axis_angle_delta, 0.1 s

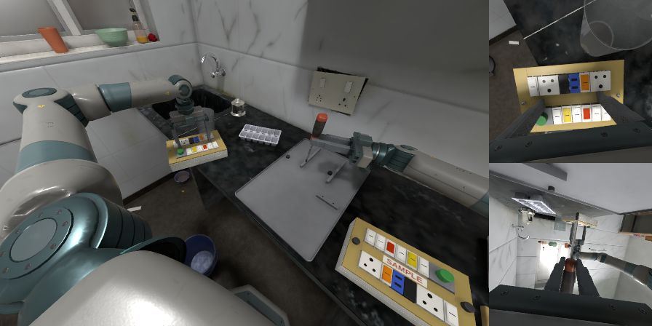R 653 95 1036, -17 98 0, -98 -17 0, 27. L 509 582 902, 0 1 -100, 87 -50 0, 128. Base. Camera 123 47 1387, 59 39 -71, 55 -84 0

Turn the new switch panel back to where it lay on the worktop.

right position: 0.0 0.0 0.0; rotation: 1.00 0.08 -0.02 0.1; gripper: 1.7
left position: -0.7 -1.5 0.0; rotation: -0.05 -0.02 1.00 9.0; gripper: 12.8
base: 0.0 0.0 0.0
